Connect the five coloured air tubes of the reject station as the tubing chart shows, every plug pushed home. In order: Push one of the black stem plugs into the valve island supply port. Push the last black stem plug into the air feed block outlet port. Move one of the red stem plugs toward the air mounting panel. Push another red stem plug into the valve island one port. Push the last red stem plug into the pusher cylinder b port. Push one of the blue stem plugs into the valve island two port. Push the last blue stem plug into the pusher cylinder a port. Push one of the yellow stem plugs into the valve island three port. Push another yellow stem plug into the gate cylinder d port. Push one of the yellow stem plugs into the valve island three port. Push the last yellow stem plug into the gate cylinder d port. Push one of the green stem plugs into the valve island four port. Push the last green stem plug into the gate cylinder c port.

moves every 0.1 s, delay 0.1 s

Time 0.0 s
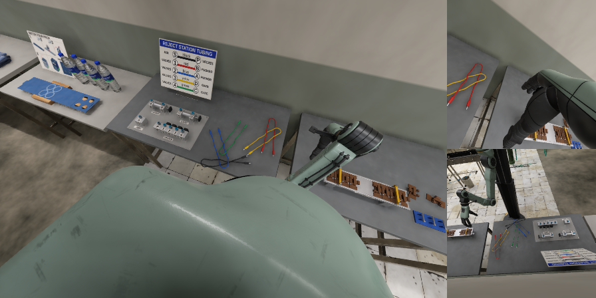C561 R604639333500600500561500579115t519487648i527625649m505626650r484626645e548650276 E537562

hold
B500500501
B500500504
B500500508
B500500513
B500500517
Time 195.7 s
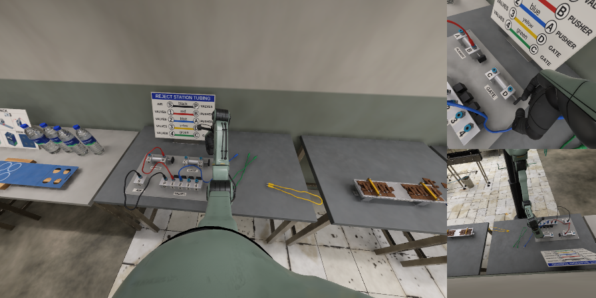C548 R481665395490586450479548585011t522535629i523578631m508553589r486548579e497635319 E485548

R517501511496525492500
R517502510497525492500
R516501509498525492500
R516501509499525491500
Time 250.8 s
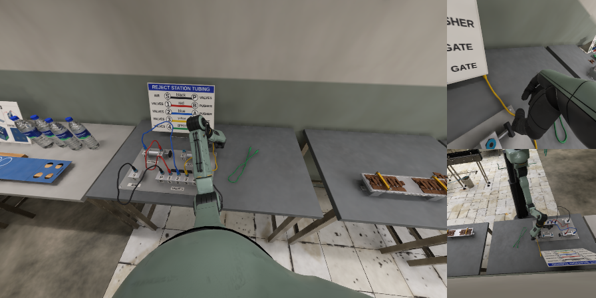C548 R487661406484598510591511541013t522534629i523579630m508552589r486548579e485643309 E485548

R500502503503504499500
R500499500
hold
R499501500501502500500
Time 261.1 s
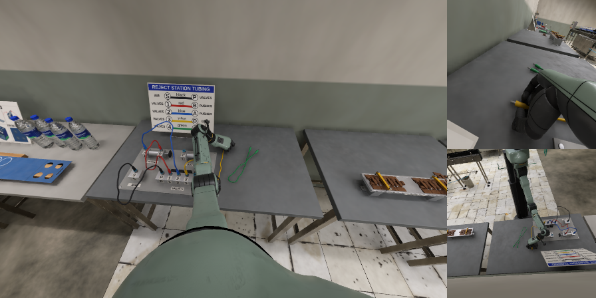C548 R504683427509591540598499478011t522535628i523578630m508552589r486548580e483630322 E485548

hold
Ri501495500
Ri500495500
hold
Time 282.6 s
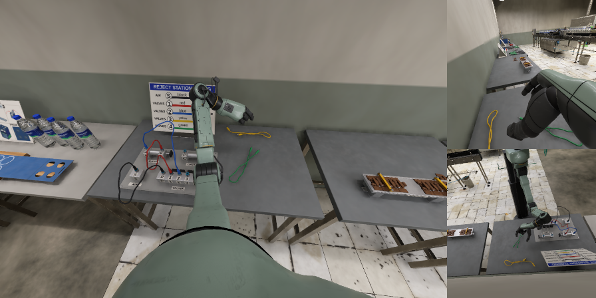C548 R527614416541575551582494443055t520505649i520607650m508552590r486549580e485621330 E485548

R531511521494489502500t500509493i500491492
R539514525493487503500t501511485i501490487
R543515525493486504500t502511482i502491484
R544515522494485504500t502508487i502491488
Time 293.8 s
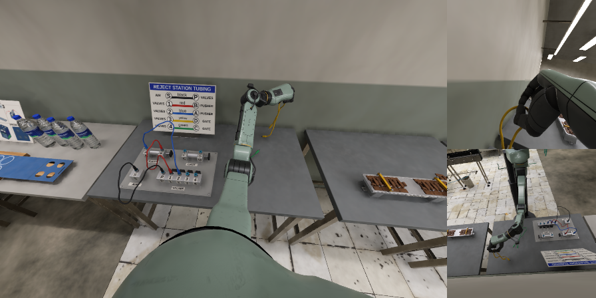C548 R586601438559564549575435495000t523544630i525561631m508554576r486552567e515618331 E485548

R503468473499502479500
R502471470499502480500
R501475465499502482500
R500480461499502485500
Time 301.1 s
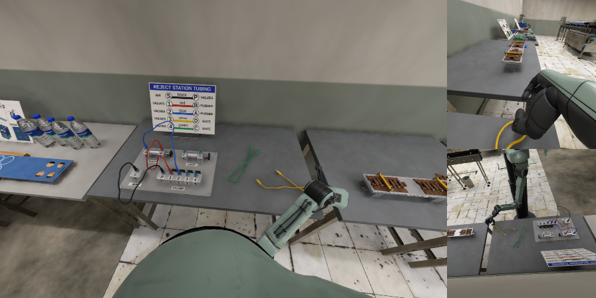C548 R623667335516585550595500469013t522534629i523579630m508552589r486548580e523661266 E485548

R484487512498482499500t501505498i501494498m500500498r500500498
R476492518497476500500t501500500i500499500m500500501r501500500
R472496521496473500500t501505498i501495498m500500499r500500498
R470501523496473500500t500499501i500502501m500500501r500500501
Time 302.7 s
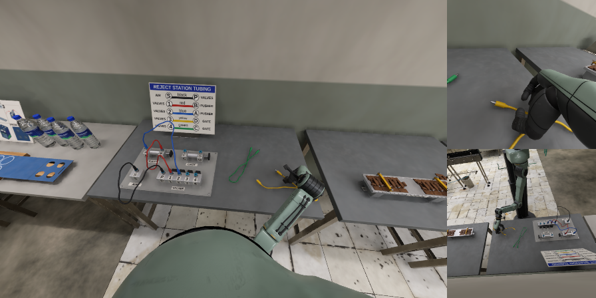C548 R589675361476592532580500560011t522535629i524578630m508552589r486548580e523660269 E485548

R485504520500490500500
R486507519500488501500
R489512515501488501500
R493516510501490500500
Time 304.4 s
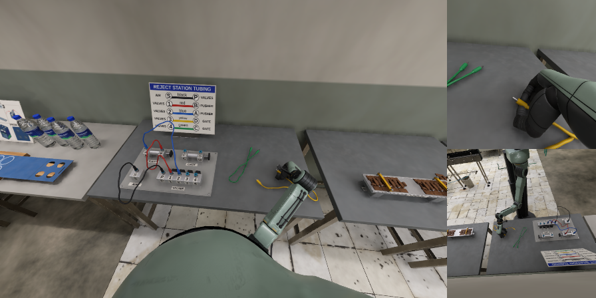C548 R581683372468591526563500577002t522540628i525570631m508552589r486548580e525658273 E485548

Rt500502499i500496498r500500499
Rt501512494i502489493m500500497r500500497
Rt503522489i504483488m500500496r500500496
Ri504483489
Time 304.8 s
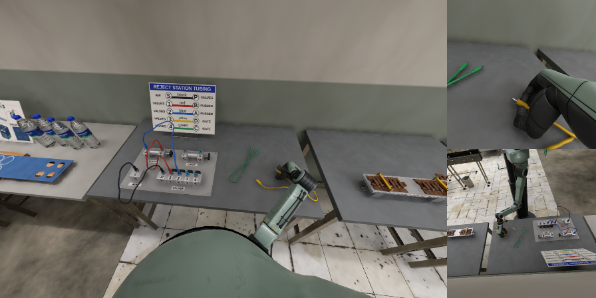C548 R581683371468591526563500577000t522541627i525567629m508552587r486549578e525659273 E485548

Rt503517493i503485493m500500496r500500497
Rt502511496i502489495m500500496r500500497
Rt502507497i502492496m500500496r500500497
Ri502491495m500500496r500501497
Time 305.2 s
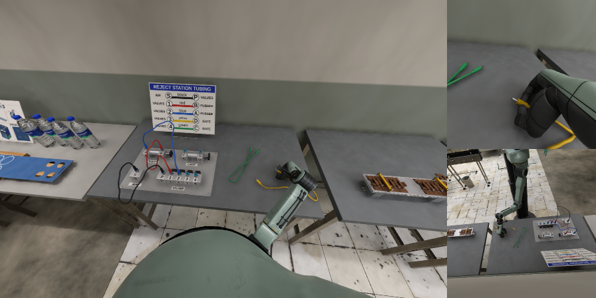C548 R581683372468591526563500577000t522543627i525567630m508552582r486549574e525659273 E485548

Rt502508497m500500496r500501497
hold
Rm500501497r500501497
Rt502510496i501490495r500501497
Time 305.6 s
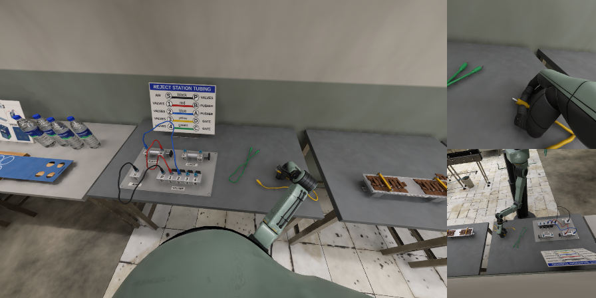C548 R581683372468591526563500577000t522543627i525566630m508552578r486550570e525659273 E485548

hold
Rm500501499r500502499
hold
hold
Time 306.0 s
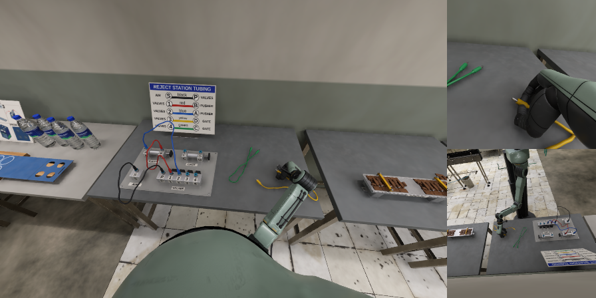C548 R581683372468591526563500577000t522544627i525566630m508554576r486551568e525659273 E485548

hold
hold
hold
hold
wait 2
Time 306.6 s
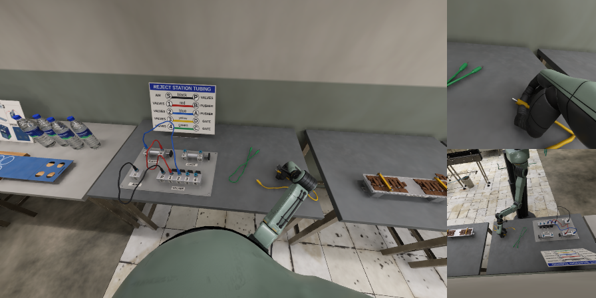C548 R581683372468591526563500577000t522543628i525567631m508554576r486552568e525658273 E485548

hold
hold
hold
hold
hold
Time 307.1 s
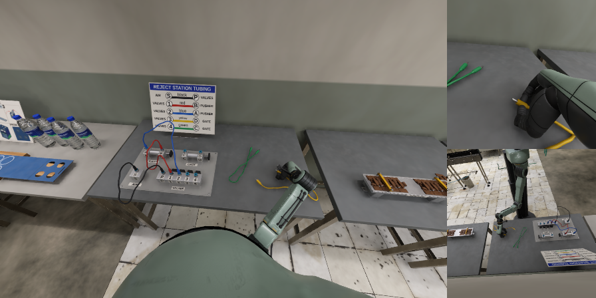C548 R581683372468591526563500577000t521542628i524568631m508554576r486552568e525658273 E485548

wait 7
Rt503511496
hold
hold
hold
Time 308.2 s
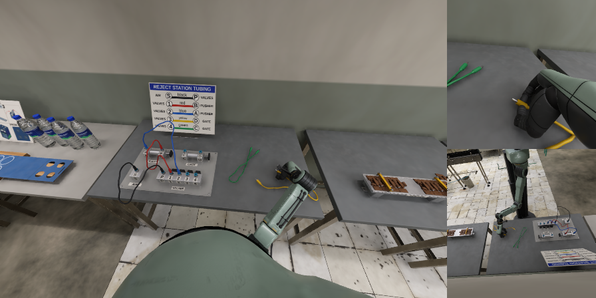C548 R581683372468591526563500577000t522542628i524568631m508554576r486552568e525658273 E485548

Rt503513495i503487493
hold
Rt502509496i501491495
Rt501502499i499496498
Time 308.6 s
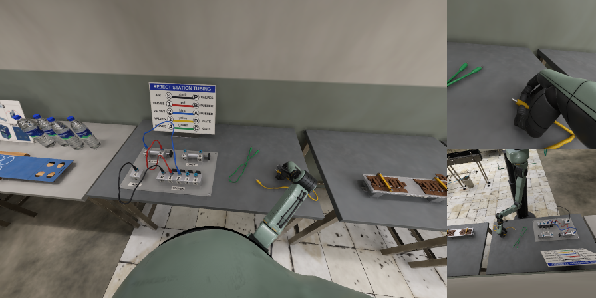C548 R581683372468591526563500577000t522543628i527568631m508554576r486552568e525658273 E485548

Rt500499500i498500500
Rt500499500
Rt500499500i499501499
Rt500499500
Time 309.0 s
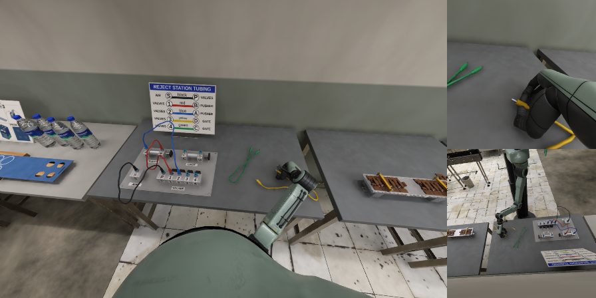C548 R581683372468591526563500577002t521541628i525569632m508554576r486552568e525658273 E485548

Rt500497500i499503499
Rt500494500i499507499m500499504r500498503
Rt501493501i499508499m500498508r500497507
Rt501494501i500505500m500498509r500497508
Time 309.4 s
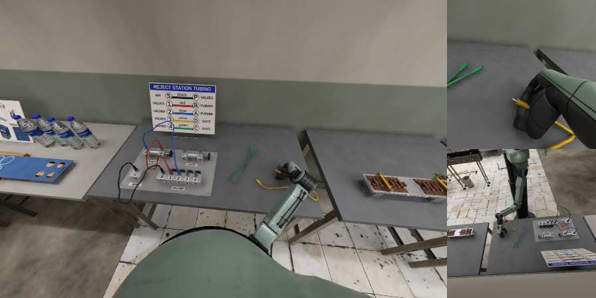C548 R581683372468591526563500577006t522538628i524572630m508554576r486552568e525658273 E485548

Rt501496501i500500501m500500508r500498507
Rt500497501m500500506r500499505
R500500500501500501500
R501500499503500504500t500502501m500500502r500500502
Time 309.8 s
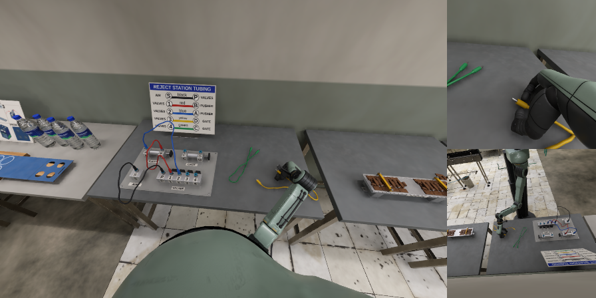C548 R581683372468591526563500577013t523533628i524576631m508552587r487548578e525658273 E485548

R502500499506500507500t500503499i501496498
R502500499507500508500t500509497i501491496m500500497r500501497
R501499499507500508500t501514494i502487493m500500496r500500496
R501499499504500505500t499501501i499504502m500500501r500500501
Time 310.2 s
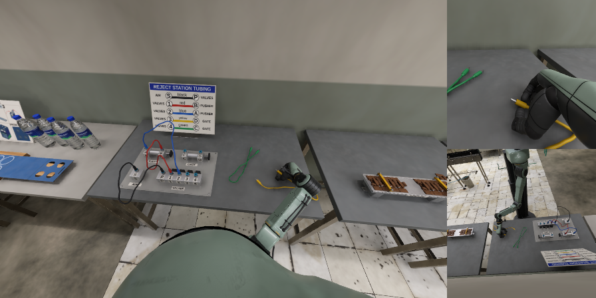C548 R581683372460586532563500578007t523536628i524572629m508552588r487548579e526659272 E485548

Rt499497502
Rt499495503i498509504
Ri500503501r500500502
Rt500499501
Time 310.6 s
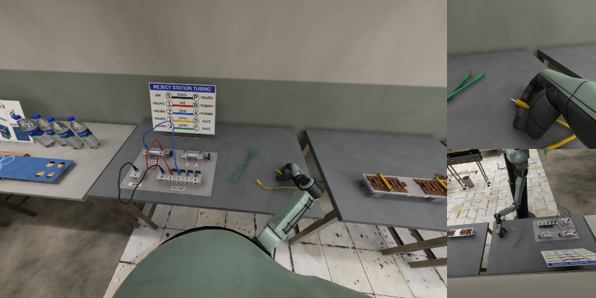C548 R581682371457583535563500578007t522538628i523576631m508552589r487548579e527658271 E485548

Rt500504500i501495499
Rt500506499i500494499
Rr500500499
Ri500495500
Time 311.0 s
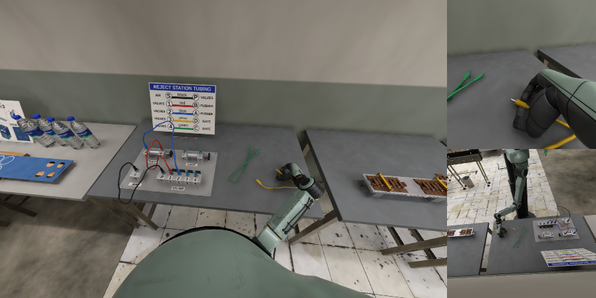C548 R581682371457583535563500577004t522540629i524573631m508552589r487548580e527658271 E485548

Rt500497500i500499500
Rt501505497i502492496m500500499r500500499
Rt502516491i503484490m500500496r500500497
Rt504524487i505478486r500500496
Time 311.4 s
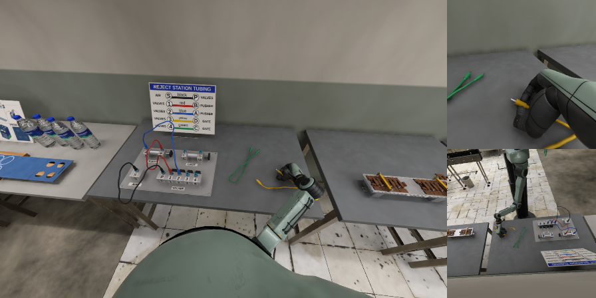C548 R581682371457583535563500578001t522540628i524569630m508552589r487548579e527658271 E485548

Rt503523488m500500496
Ri504480488m500500496r500500497
Rt503519490i503483490m500500496r500500497
Rt503514493i503486493m500500496r500500497
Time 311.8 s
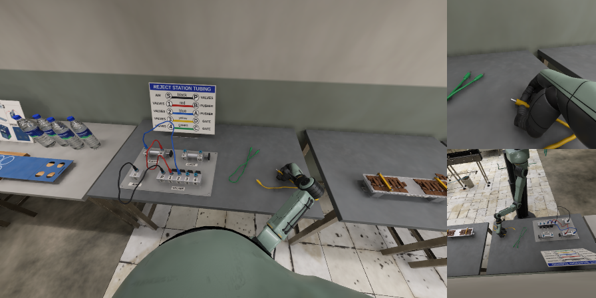C548 R581682371457583535563500578000t521543627i525567629m508552584r487548575e527658271 E485548

Rt502510495i501490495m500500496r500501497
R500499500t502509496i501491496m500500496r500501497
R500494500m500500497r500501497
R500487500501500500500m500501497r500501497
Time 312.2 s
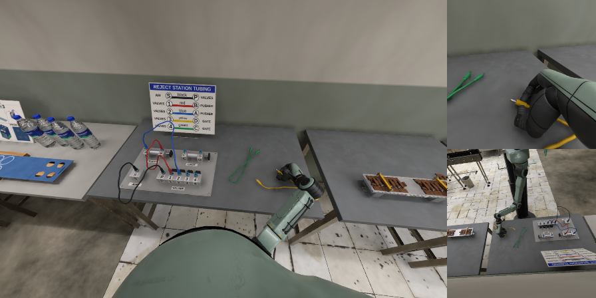C548 R581682371457583535563500578000t521542628i525568630m508552579r487549571e527658271 E485548

R501478501503499499500
R502470503506499497500
R503460504511499495500m500501500r500502499
R503451505515498493500
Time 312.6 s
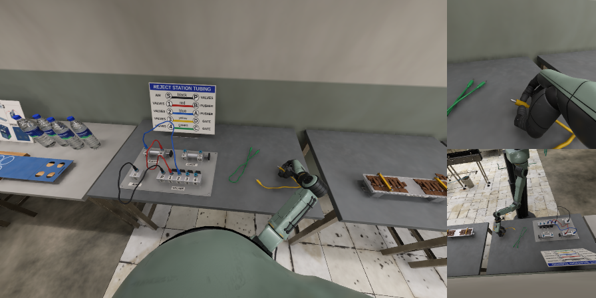C548 R582673372458582539563495578000t521542628i525568630m508553576r486550568e528658271 E485548

R503447504517498491500t502511495i502489494
R503447502519498491500t502514494i502487493
R502448499519498491500t503516492i503485491
R502453498517499491500t504518491i504483490
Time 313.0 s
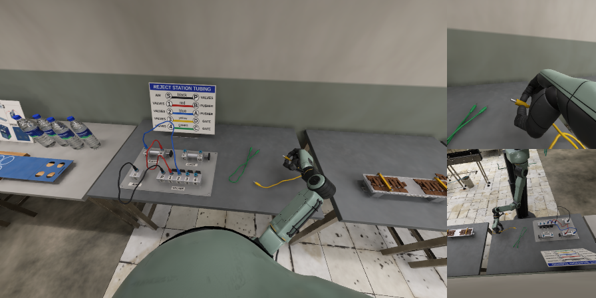C548 R584650375467575558558467575000t521542628i525568630m508554576r486552567e528658270 E485548

R501472499511500495500t504520489i504481488
Rt504522487i504480486
hold
Rt503518491i503483490m500500499r500500499
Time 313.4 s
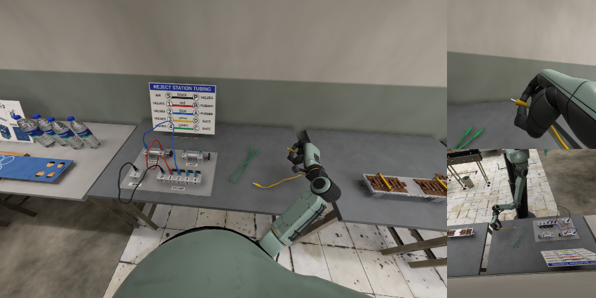C548 R585637375473567569554451568000t521543627i525567630m508554576r486552567e528659269 E485548

Rt503514494i502487493m500501497r500501498
R500495498502500499500t503509496i501491495m500501498
R499475495509500495500
R498456493515500491500m500499501r500500501
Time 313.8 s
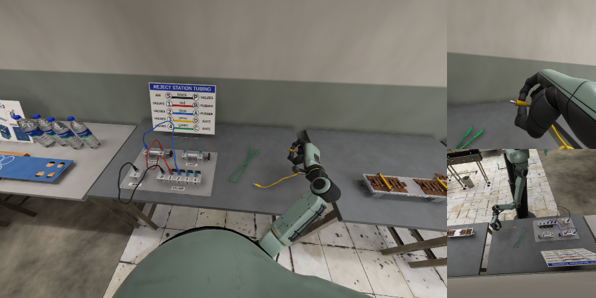C548 R585636374473566570554450568000t521543628i529567630m508555574r486553566e528659268 E485548

R495449492517499490500
R492449492517498491500t503512494i502489494m500499502r500499501
R489449495517496491500t502515492i502487492
R485450497517494491500t503517491i502484491
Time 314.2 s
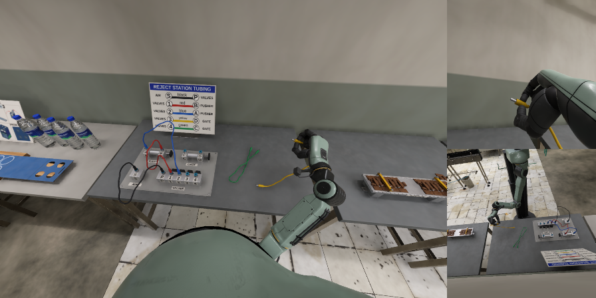C548 R583614372481551584544428554000t522542628i526568630m508554575r486552567e528659267 E485548

R481452500517492491500t503519490i503483489
R477453503516489490500t504521488i504481488
R474455507515487491500t504522487i504480487
R471458511515485491500
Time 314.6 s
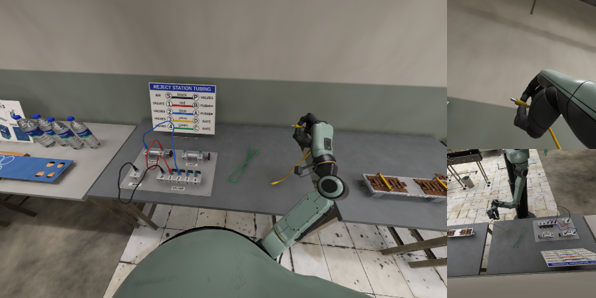C548 R575592372476532592527411538000t522542627i525567629m508554576r486552567e531657270 E485548

R468461514514483491500t504522488
R467464515513482492500
R465466515513481492500t503520490i504482489
R462468515513481491500t503518491i503484490m500500499
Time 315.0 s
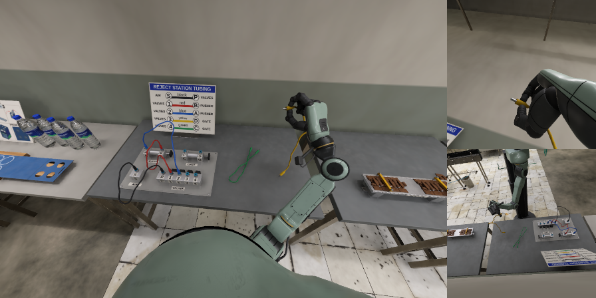C548 R560573377457517589506403522000t522543627i525567629m508554576r486552567e538651280 E485548

R458472514515482490500t503519490i503483490
R454480512516484488500t504521489i504481488
R451494510517489485500t504522488i503480487
R450508508518494484500m500500501
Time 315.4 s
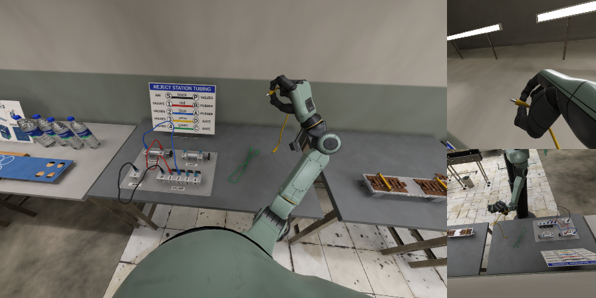C548 R541561383436508577487401499000t521543627i526567629m508554575r486552567e541642294 E485548

R453521506516499483500
R456530504515503483500
R460536501513505483500
R463541499511506483500
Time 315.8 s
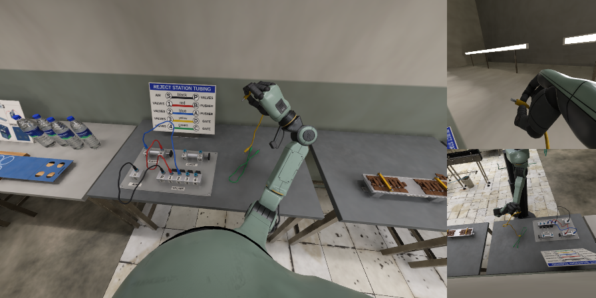C548 R519569386436504577462411474000t521543627i525567629m508554576r486552567e533644298 E485548

R467544497510507483500
R470547495509508483500
R472547492508509482500
R473547489508508481500
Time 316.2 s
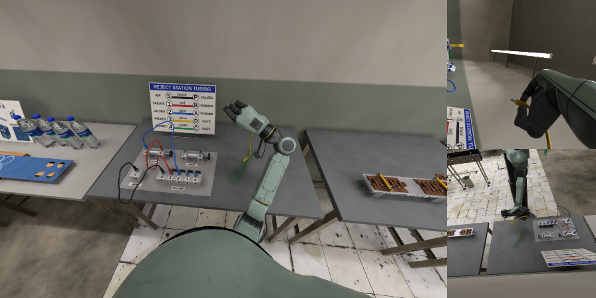C548 R505588385447506584438429466000t521543627i525567629m508554576r486552567e522653289 E485548

R473546487507507481500
R473546485507507481500
R473544482507506480500
R473542480506504480500
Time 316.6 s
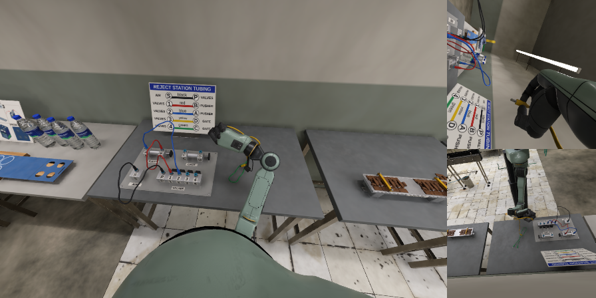C548 R493609380460509591417454468000t521543627i525567629m508554576r486552567e511661275 E485548

R472541478505503480500
R471539476503502480500
R469537475501501482500
R467534476498500484500
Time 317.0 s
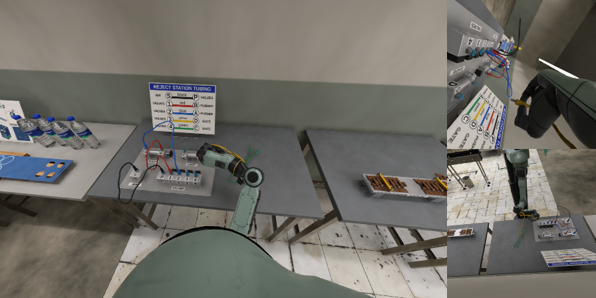C548 R480627371469512594405485471000t521543627i525567629m508554576r486552567e502665258 E485548

R462529480493499489500
R458526485488500494500
R458527492486501498500
R462527498487501501500
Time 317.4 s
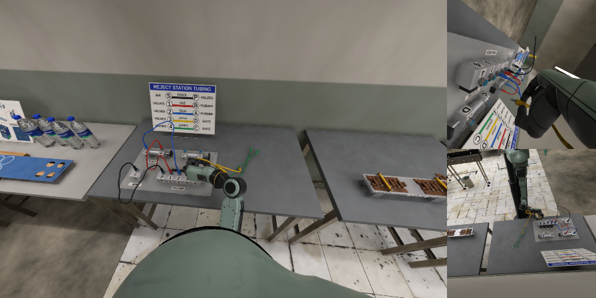C548 R464642362473525593404500473000t521543627i525567629m508554576r486552567e497666246 E485548

R475525503491500502500
R489520506
R497511505
R500503502
